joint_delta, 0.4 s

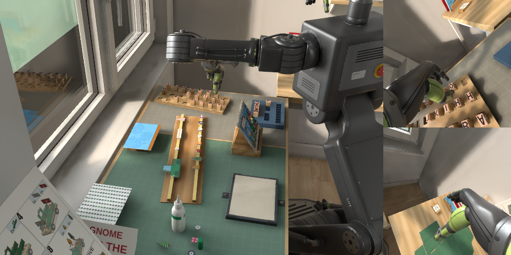R joints 105 54 -70 117 -101 97 -119, 448 -203 364, 0 0 -100, 100 0 0, 96, tips 15 -12 123, 21 106 124, 4 106 125, -13 107 122, -28 104 102. L joints 91 60 -116 107 75 -29 10, 474 222 53, 1 0 -100, -74 67 0, 15, tips 15 -25 124, 15 -68 125, 6 -43 74, -10 -41 66, -22 -39 60. Torso joints 340. Base. Camera -885 923 853, 77 -33 -55, -39 -92 1

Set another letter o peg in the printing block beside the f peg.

L474490499484479521509494t500495500i500503500m500500499r500500500l500500500 B500500500
